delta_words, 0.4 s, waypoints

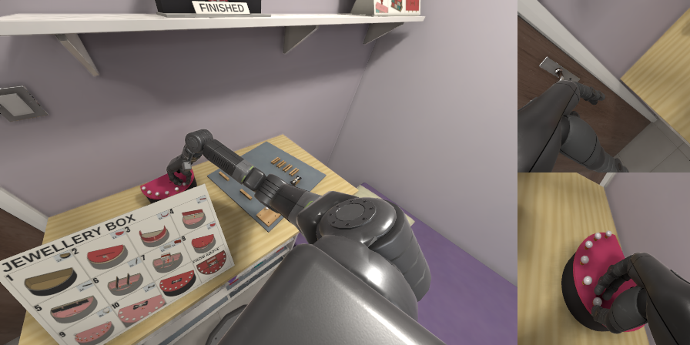R -297 527 478, -1 100 1, -100 -1 2, 14, tips 14 31 124, 23 60 124, 6 60 125, -10 43 56, -22 42 51. L -734 348 82, 1 100 -1, 35 -1 -94, 96, tips 15 13 123, 23 -104 125, 6 -106 126, -10 -40 66, -21 -39 59. Base. Head -47 43. Camera 628, 1 70 72, 100 -2 0

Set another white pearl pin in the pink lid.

R right 47 up 27 near 10 cw 4 open 3t500499500i500502501m500502500r500498507l500498505 L right 0t500500500i500498500m500500500l500500500 B500500500
